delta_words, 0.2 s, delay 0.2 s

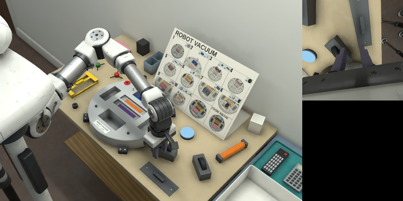R 28 1016 729, 1 100 0, -72 1 -69, 32. Base. Camera 1906, 0 72 70, 100 0 0

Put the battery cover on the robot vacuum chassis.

R left 3 down 39 near 53 tipaway 0 B500500500
